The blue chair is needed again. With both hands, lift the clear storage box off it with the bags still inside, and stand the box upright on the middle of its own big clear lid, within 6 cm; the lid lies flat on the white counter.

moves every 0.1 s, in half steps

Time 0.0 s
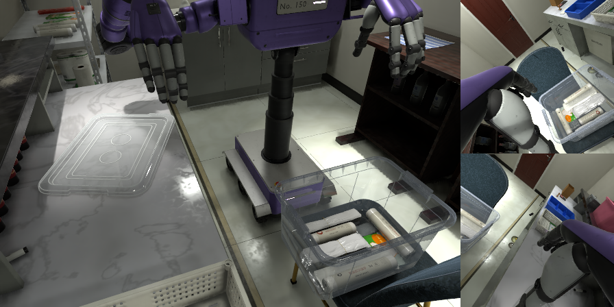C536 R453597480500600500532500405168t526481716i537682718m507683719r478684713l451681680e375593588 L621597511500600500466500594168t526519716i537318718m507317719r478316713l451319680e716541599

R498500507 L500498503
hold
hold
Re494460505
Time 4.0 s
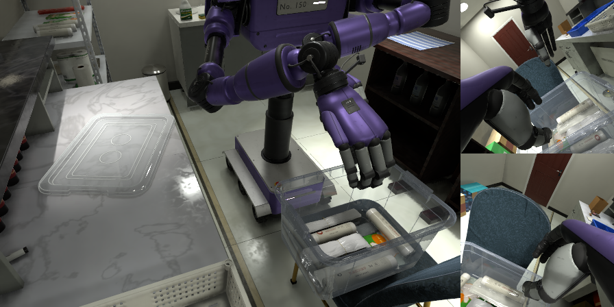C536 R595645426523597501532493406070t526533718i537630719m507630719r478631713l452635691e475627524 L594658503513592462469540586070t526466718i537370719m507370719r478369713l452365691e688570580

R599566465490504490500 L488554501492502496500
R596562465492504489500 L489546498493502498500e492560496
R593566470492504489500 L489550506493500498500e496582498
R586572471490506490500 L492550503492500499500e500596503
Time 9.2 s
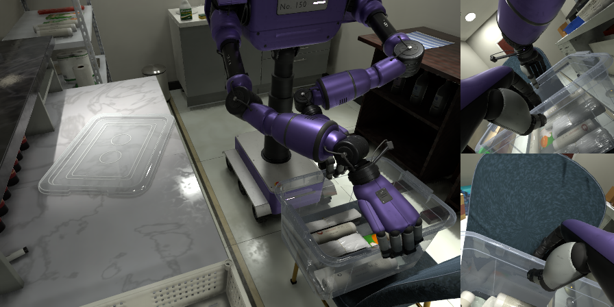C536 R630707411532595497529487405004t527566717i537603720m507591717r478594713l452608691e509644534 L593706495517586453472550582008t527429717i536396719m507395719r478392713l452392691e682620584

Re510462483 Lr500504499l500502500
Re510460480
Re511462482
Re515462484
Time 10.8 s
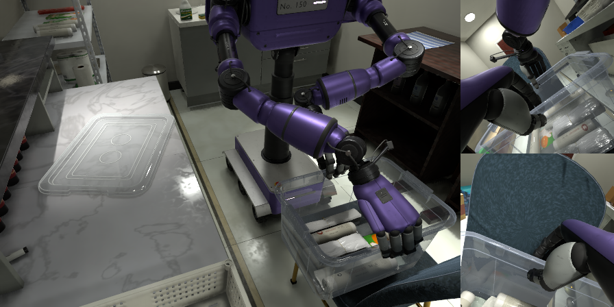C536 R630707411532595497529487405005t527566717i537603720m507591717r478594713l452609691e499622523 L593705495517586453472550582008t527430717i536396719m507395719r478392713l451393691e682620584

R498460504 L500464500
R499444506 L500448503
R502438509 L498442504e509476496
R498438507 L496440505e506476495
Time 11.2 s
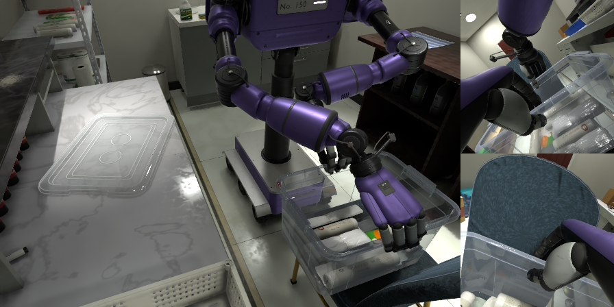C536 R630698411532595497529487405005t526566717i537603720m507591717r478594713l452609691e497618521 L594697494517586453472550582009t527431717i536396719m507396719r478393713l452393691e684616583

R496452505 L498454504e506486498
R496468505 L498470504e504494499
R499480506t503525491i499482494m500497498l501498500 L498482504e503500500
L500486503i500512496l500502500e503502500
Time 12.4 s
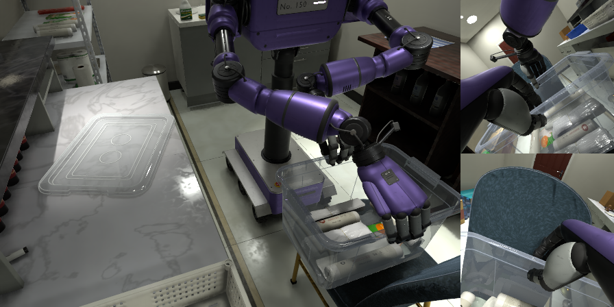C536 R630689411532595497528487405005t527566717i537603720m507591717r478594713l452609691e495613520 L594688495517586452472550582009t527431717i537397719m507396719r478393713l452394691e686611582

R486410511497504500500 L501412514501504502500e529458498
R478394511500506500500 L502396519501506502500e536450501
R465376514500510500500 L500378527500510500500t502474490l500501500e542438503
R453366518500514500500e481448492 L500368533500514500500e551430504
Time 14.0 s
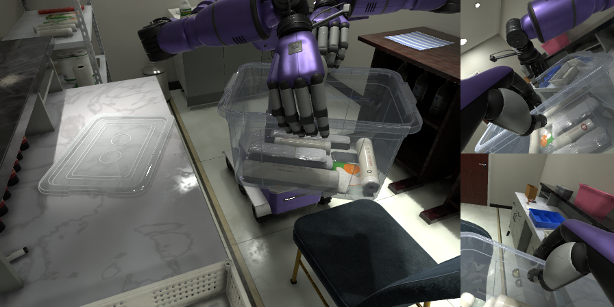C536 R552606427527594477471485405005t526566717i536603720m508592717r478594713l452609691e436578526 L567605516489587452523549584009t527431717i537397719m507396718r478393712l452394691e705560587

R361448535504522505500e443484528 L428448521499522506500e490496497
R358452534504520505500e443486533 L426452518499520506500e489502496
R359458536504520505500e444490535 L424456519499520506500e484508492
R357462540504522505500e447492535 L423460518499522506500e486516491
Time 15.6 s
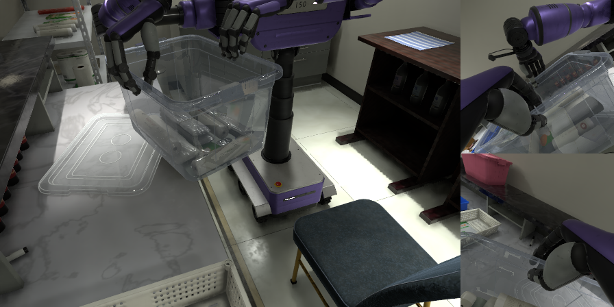C536 R433594465509594467420487442004t526567717i537604720m508592718r478594713l452609691e373577592 L499593527463588469570548553009t527431717i537397719m507396718r478394712l452395690e670542582

R373496581504526505500 L426494515500524507500e464520489
R377500586502528503500 L428496517500524507500e461514492
R383502594502528503500i499482494m500496498l501498500 L432496519500524507500e462526489
R388502597502528503500 L436498521500524507500e460532487
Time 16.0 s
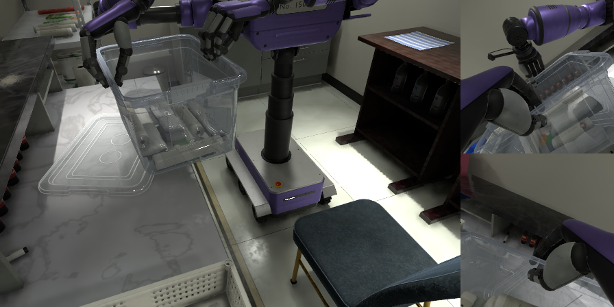C536 R402597485502594466409487461004t526567717i537604720m508592718r478594713l452609691e365579615 L481596531458588479580547536009t527432717i537397719m507396718r478394712l452395690e659541581

R400504593504526502500 L440502520500522507500e460536487
R414504585505524504500 L446500518500520507500e466548485
R429506576505522504500 L456502518500516507500e474564482
R442506566504518505500e500486523 L464502515500512507500e477564482
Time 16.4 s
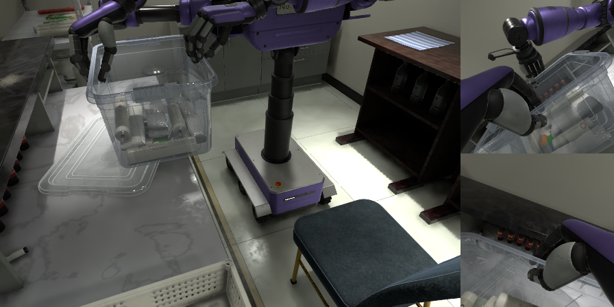C536 R384601502497594466404488476004t526567717i537604720m507592718r478594713l453609691e363581635 L469599534454588486585548523009t527431717i537397719m507396718r478394712l452395690e648546580

R454504555504514505500e500470520 L468504514500510507500e481562484
R463502543502512503500e500462510 L472502516502506506500e485562486
R474504529e501466494 L481502512501502504500e487552490
R483498518502504503500e500472480 L489498508e494542492
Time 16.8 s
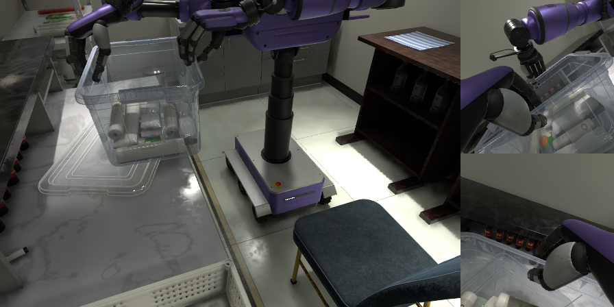C536 R376604509495594467402488482004t526567717i537604720m507592718r478594713l453609691e363576647 L463602536452587489585549518009t527431717i537397719m507396718r478394712l452394691e643554578

R491494512 L495494506e500532493
Le502528493
R502488506 Le505526494
Le505526494
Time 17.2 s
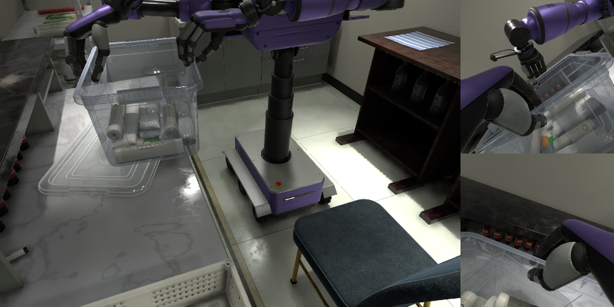C536 R376604510495594468402488483004t526568717i537604720m507592718r478594713l453609691e363575649 L462602536451587489585550518008t527431717i537397719m507396718r478393712l452394691e643555578

Le502526493
Le502528493
L502490506e502528493
R499494506 L502494506e502528493
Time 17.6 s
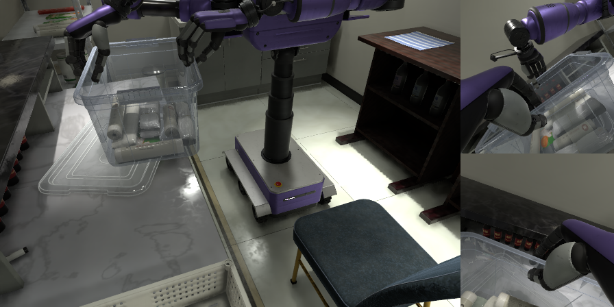C536 R376604510494594468402488483004t526568717i537604720m507592718r478594713l453609691e363575648 L462602536451587489585550518008t527431717i537397719m507396718r478393712l452394691e643555578

R498498504 L499496506e501526494
R495498504 L496498505e498528494
R492498503 L495498504e501530494
R494496505 L497496502e498528494
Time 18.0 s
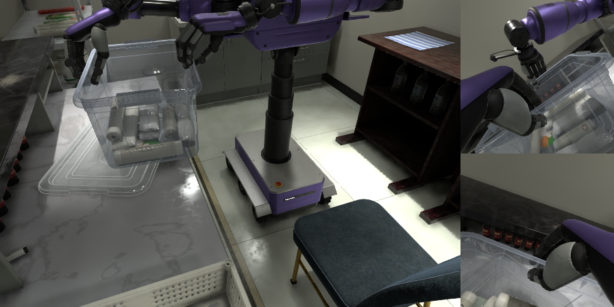C536 R375606509495595468402488482004t526567717i537604720m507592718r478594713l452609691e363575649 L461605535451587489585550518008t527431717i537397719m507396718r478393712l452394691e642556578

R494496505 L498498504e498530494
R492496503 L496496505e501530494
R492498503 L496498505e498530494
R494498505 L498496504e501528494
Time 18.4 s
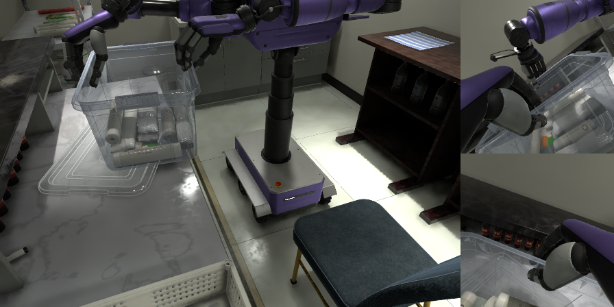C536 R373608508495595468402488482004t526567717i537604720m507592718r478594713l452609691e363575650 L460606535451587489585550518008t527431717i537397719m507396718r478393712l452394691e640557578

R496498508 L502498506e502530493
R498498507e499488466 L502498506e504532495
R499498506e498496461 L505500506e506528495
R501498504e497500460 L505500506e506528495
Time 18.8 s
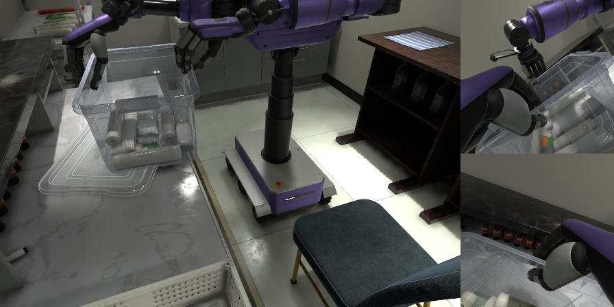C536 R373611509494595468402488483004t526567717i537604720m507592718r478594713l453609691e363574651 L459609535451586489585550518008t527431717i537397719m507396719r478393713l452394691e640559578

R501494504e497496460 L504494505e508524497
R500496507501500504500 L506498508e505528494
R500496507 L505498506e505528494
Re497492462 Le504530495
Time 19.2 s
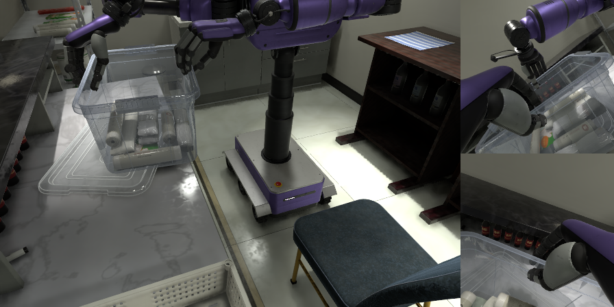C536 R373611509494594468402487482004t527567717i537604720m508592718r478594713l453609691e363574651 L460610535451586488584551518008t527431717i537397719m507396719r478393713l452394691e640559578

Le506526495
Li499513496r501504499
hold
L501502504t501484494i499509497m500504498r500502499l500501500
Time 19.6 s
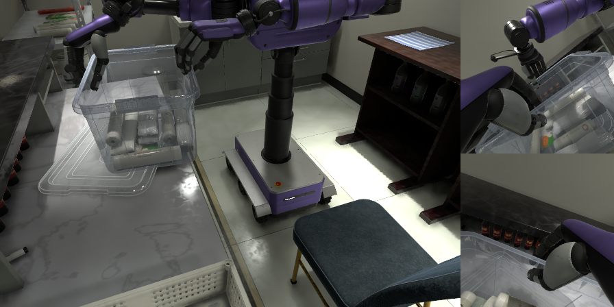C536 R373611509494595468402488482004t527567717i537604720m508592718r478594713l453609691e363574651 L460610535451586488584551518008t527430717i537396719m507396719r478393713l452394691e640558578

Lt500496499i500502499m500501500r500501500l500501500
R498494504 L499500506t500501500i500499500m500499500r500499500l500499500
Lt500502500i500498500m500498500r500497500l500497500
R498492504 Lt500503500i500497500m500496500r500496500l500496500
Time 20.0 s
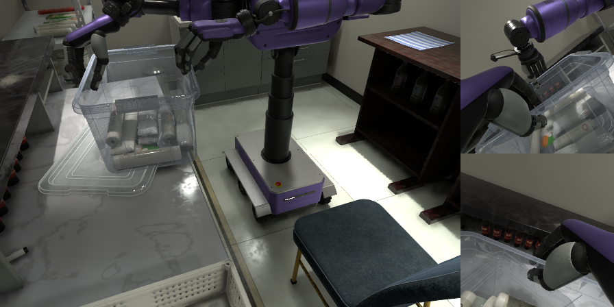C536 R373611509494595468402488482004t527567717i537604720m508592718r478594713l453609691e363574651 L460610535451586488584550519013t527433717i537394719m507393719r478390713l452392691e640558578

L502500506502500499500t500507500i500495500m500494500r500495500l500495500
Lt500519500i500486500m500487500r500488500l500493500
Ri499484494l500498499 Lt500525500i500479500m500483500r500481500l497479500
L502496506t500528500i500477500m500477500r500479500l501475500
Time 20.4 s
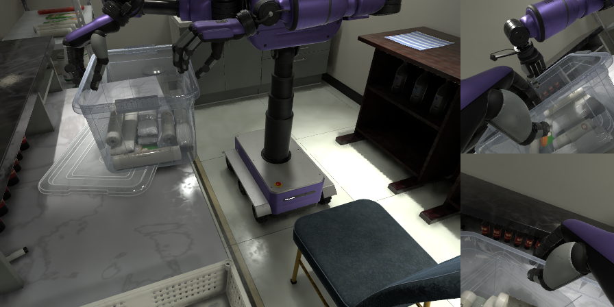C536 R373611509494595468402488482004t527567717i537604720m508592718r478594713l452609691e363574651 L460610535451587489585550518046t527451717i537379719m507380719r478377713l451380691e640559578

Lt500525500i500478500m500480500r500478500l501475500
L505494506i500488500m500487500r500488500
L505494506i500496500m500496500r500497500
R498490504 L505492506e512522496
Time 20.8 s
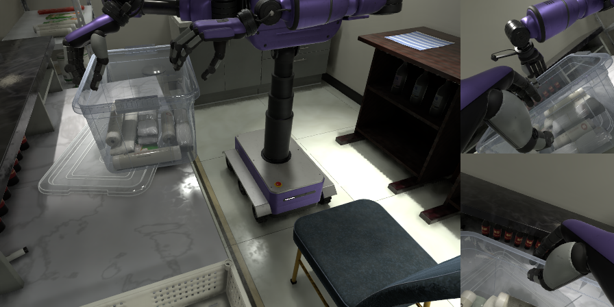C536 R373611509494595468402488482004t527567717i537604720m508592718r478594713l452609691e363574651 L461609535451587489585550519090t527476717i537359719m507360719r478358713l452355691e641558577

L505486506l499500500e512522496
R500488503 L506478505e511524494
R501484504 L508466507e515516496
R498482504 L514456509e516514495
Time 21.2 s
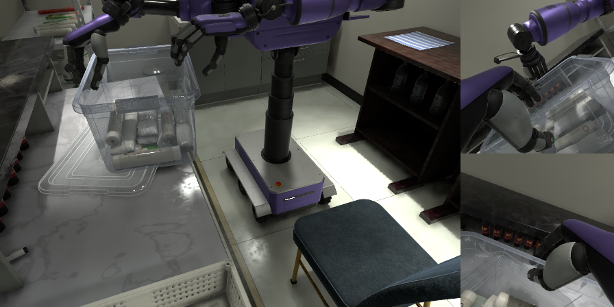C536 R373611509494595468402488482004t527567717i537604720m508592717r478594713l452608691e363574651 L462605536451586489584550519091t527477717i537360719m507360719r478359713l452355691e642555578

R492478503 L526446511e529508496
R487478500 L540438513e545502496
R483480498 L559440518e565506496
R476484495 L576448521e580508497
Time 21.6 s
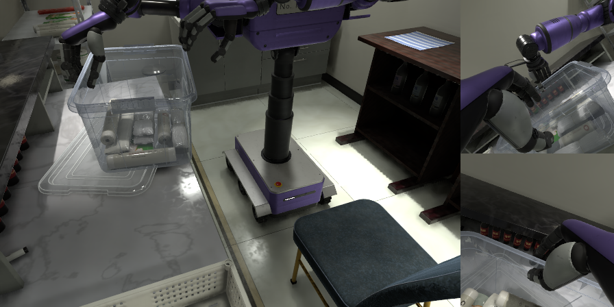C536 R370609508494595469402488482004t527567717i537603719m508591717r478594713l452608691e363574650 L473592538451586488584551519090t527476717i537360719m507360719r478359713l452355691e651548579

R472488493 L584460522e586514498
R471488494 L583468520e583524497
R472488496t502526490i499485495l501500500 L574478519e576532498
R475488496 L562484519e561520501
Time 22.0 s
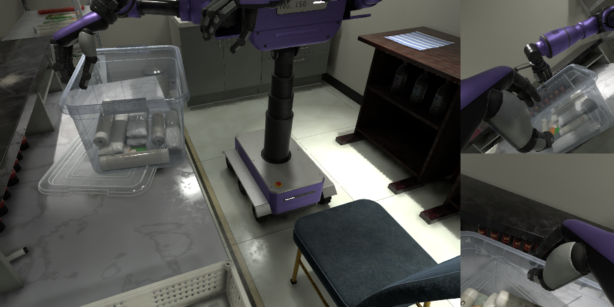C536 R365609506494595469402488482004t526567717i537603719m508592717r478594713l453608691e363574651 L489586541450585487583552518090t527476717i537360719m507360719r478359713l452355691e671541582

R484488499 L546492515e544516502
R488488501 L530494510e528524497
L515500506e512538489
L502500503
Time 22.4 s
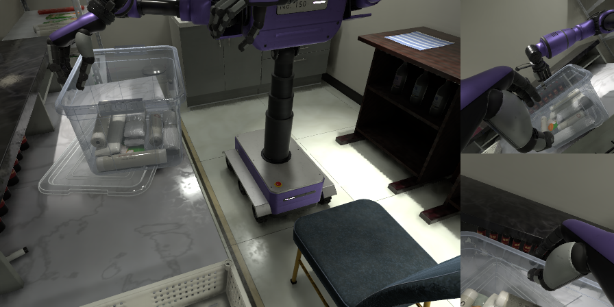C536 R362609505494595469402488483004t526567717i537603719m508592717r478594713l453608691e363574651 L497585543450586488584551519090t527476717i537360719m507360719r478359713l452355691e678537585

hold
hold
hold
hold
Rl500501500 L500498507
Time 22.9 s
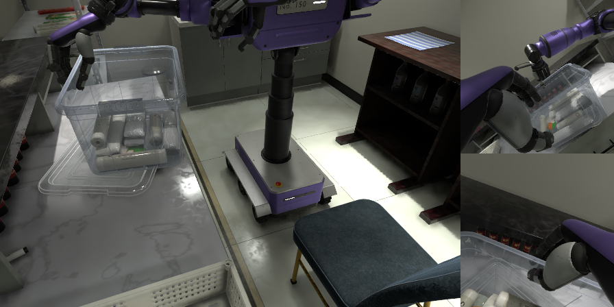C536 R362609505494595469402488483004t526567717i537603719m508592717r478594713l453608691e363574651 L497585543451587489585550519090t527476717i537360719m507360719r478359713l452355691e677538584

L500498507
L502496506
hold
hold
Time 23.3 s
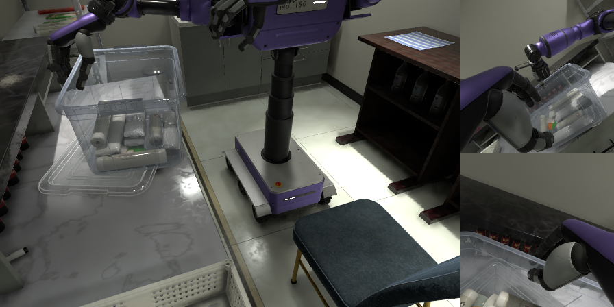C536 R362609505494595469402488483004t526567717i537603719m508592717r478594713l453609691e363574651 L497585543451587489585550519090t527476717i537360719m507360719r478359713l452355691e677538585

R493488500
R485488496
R475488494 L499498506
R467486490
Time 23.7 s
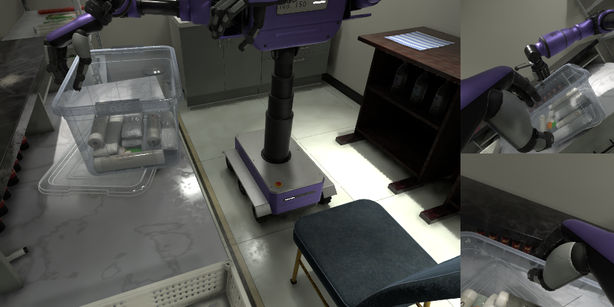C536 R359609504494595469402488483004t526567717i537603719m508592717r478594713l453609691e363573650 L497585543451587489585550519090t527476717i537360719m507360719r478359713l452355691e677538585

R462486489
R462488489e499500458
R463488491e498502461
R466486491e498502461
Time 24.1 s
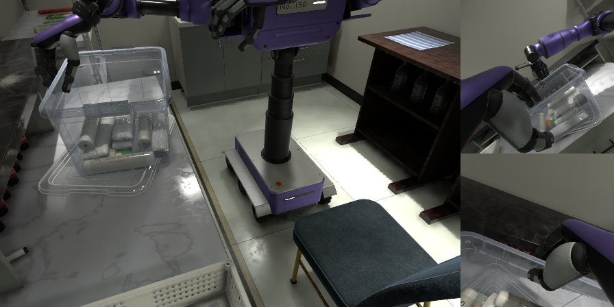C536 R351609500495595470402489482004t526567717i537603719m507592718r478594713l453610691e363574649 L497585543451587489585550519090t527476717i537360719m507360719r478359713l452355691e677538585

R472488493
R479494496
R486500498
R490502500
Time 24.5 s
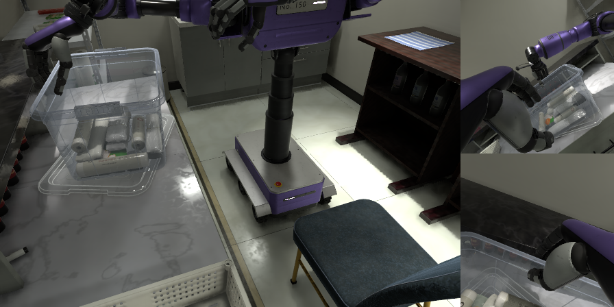C536 R346610498495595469402489482004t526567717i537603719m507592718r478594713l453610691e363574648 L497585543451587489585550519090t527476717i537360719m507360719r478359713l452355691e677538585

R494500502
R498496504
hold
hold
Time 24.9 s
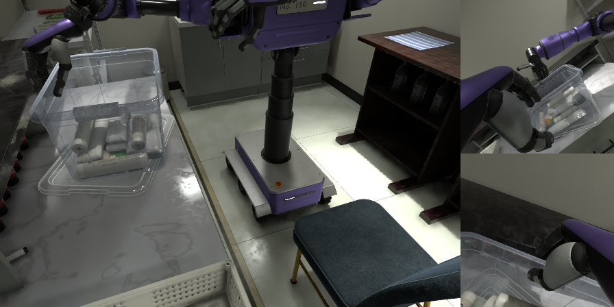C536 R345611497494595469402488482004t526567717i537604719m507592718r478594713l453611691e363574649 L497585543451587489585550519090t527476717i537360719m507360719r478359713l452355691e677538585

R498502501t501513496i499492498m500498499l500499500
Rt500501500i500499500m500499500l500499500
R500500503t500499500i500501500m500502500r500502500l500502500
Rt500498500i500502500m500503500r500503500l500503500
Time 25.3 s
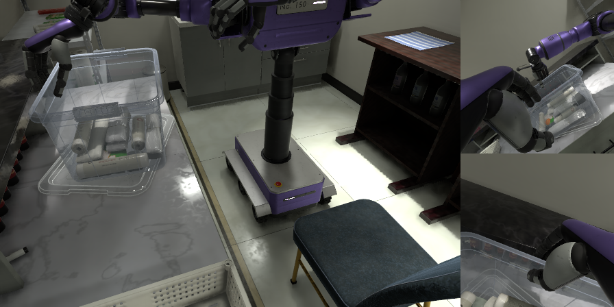C536 R345611497493595468402487482008t526565717i537606720m507593718r478595713l453612691e363574649 L497585543451587489585550519090t527476717i537360719m507360719r478359713l452355691e677538585

R500500503t500497500i500503500m500504500r500505500l500504500
R500498503t500492500i500508500m500512501r500512500l500508500
R500496503t500482500i500515499m500520501r500517500l500515500
R500496503t500477500i500519499m500516500r500521500l500519500
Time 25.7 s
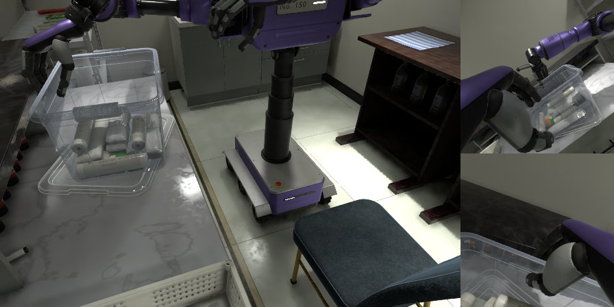C536 R345611497492595468402486483029t526555717i537615720m507607718r478608713l453622691e363574649 L497585543451587489585550519090t527476717i537360719m507360719r478359713l452355691e677538585

R500492503t500477500i500521500m500518500r500523500l499521500
R500490503i500511500m500518501r500515500l499512500
R497488502i500502500m500520502r500509500l500502500
R494484502m500518502l500496500
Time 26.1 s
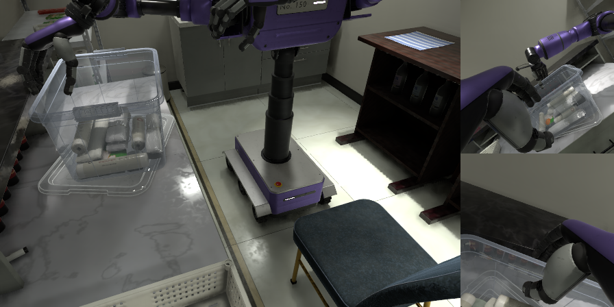C536 R345608497492594468402486483071t526533717i537632719m507628719r478631713l452640691e363574648 L497585544451587489585550519090t527476717i537360719m507360719r478359713l452355691e677538585

R494478502m499515501l500495500
R497468502m499509501
R500446503
R501428504m500496500
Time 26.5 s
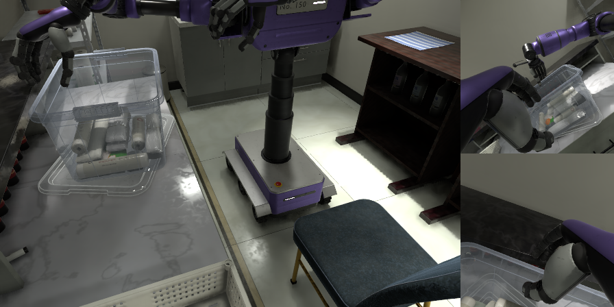C536 R345602497493595468402487483076t526532717i537631719m507639720r478632713l452636691e363573646 L497585543451587489585550519090t527476717i537360719m507360719r478359713l452355691e677538585

R509416508m500493500e499500436
R521412514e499502433
R536412525500500500500
R550418533
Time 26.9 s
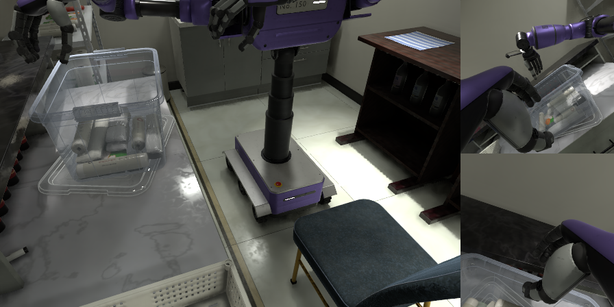C536 R351580501493594468402487483073t526532717i537631719m507632719r478632713l452636691e363573640 L497585543451587489585550519090t527476717i537360719m507360719r478359713l452355691e677538585

R561430537
R563446540
R551466534e503486455
R536480525e504480462
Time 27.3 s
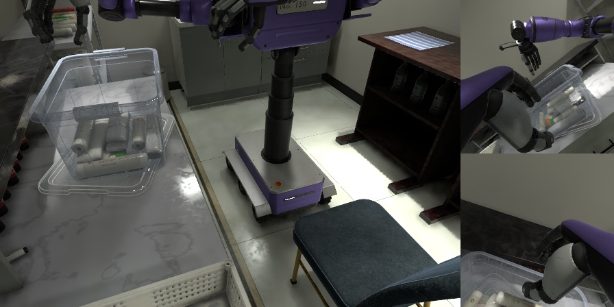C536 R363570509491594467402485484073t526532717i537631719m507632719r478632713l452636691e363572637 L497585544451587489585550519090t527476717i537360719m507360719r478359713l452355691e677538584

R518492514e503482465
Re502492463
R498500501
hold
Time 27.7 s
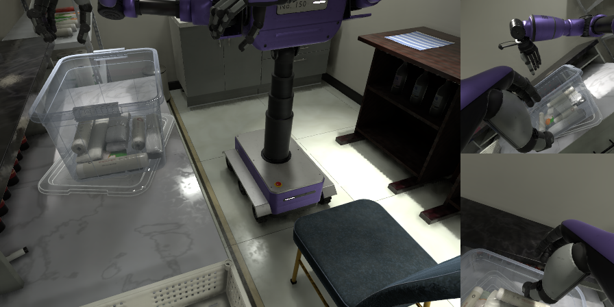C536 R365569509493595468402487483073t526532717i537631719m507632719r478632713l452636691e363570637 L497585543451587489585550519090t527476717i537360719m507360719r478359713l452355691e677538585

hold
hold
hold
hold
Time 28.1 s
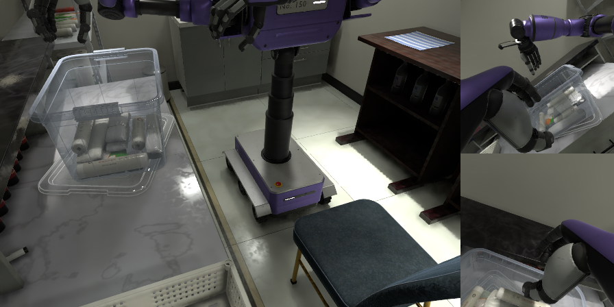C536 R365569509493595468402487483073t526532717i537631719m507632719r478632713l452636691e363570637 L497585543451587489585550519090t527476717i537360719m507360719r478359713l452355691e677538585

hold
hold
hold
hold
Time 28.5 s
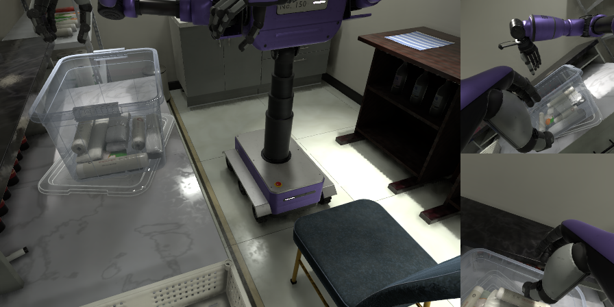C536 R365569509493595468402487483073t526532717i537631719m507632719r478632713l452636691e363570637 L497585543451587489585550519090t527476717i537360719m507360719r478359713l452355691e677538585

done
